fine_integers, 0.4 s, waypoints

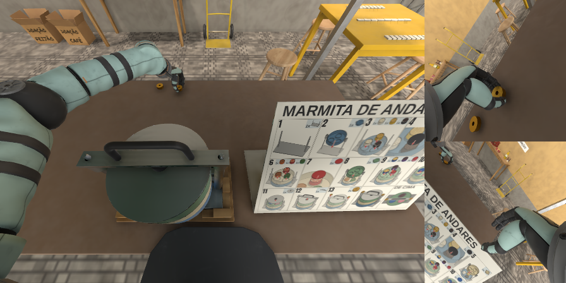R 402 -413 337, -1 1 -100, 99 17 0, 42, tips 13 12 105, 17 66 105, 3 67 105. L 738 143 21, 0 0 -100, -94 34 0, 22, tips 13 -22 104, 18 -56 105, 3 -57 105. Base. Head 0 43. Camera 220 -1 436, 51 0 -86, 0 -100 0
40159,-41342,33710,-20216,-23950,-10,4218,1252,1185,10451,1732,6625,10546,298,6702,10525,73827,14343,2107,17990,-25723,45,2221,1280,-2196,10402,1755,-5642,10533,313,-5712,10536,0,0,0,4,7500

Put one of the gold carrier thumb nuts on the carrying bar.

40134,-41339,33718,-20218,-23953,-11,4242,1262,1114,10452,1720,6627,10542,301,6706,10521,70934,13260,7554,16387,-26785,22,810,1303,-3035,10215,1755,-5142,10433,313,-5411,10436,12,0,0,8,7500
